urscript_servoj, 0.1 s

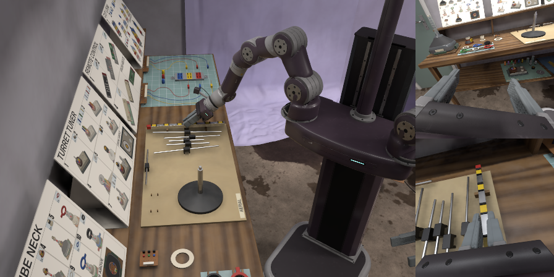R joints 99 31 75 51 108 39 29, 117 -671 48, 52 -57 -64, -74 -67 -1, 14. L joints 68 62 18 112 -112 -73 148, 313 293 114, 67 -71 -22, -73 -59 -35, 94. Torso joints 705. Base. Camera 1255 293 1075, -64 -48 -60, -60 80 1
servoj([1.7342, 0.5334, 1.3163, 0.8973, 1.8863, 0.6883, 0.5037]) # right
rq_move(217) # right
servoj([1.1954, 1.0852, 0.3150, 1.9464, -1.9557, -1.2703, 2.5761]) # left
rq_move(0) # left
set_torso([0.705])
set_base([0.000, 0.000, 0.0000])

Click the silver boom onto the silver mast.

servoj([1.7343, 0.5182, 1.3184, 0.9085, 1.8834, 0.6875, 0.5070]) # right
rq_move(255) # right
set_base([0.000, 0.000, 0.0003])
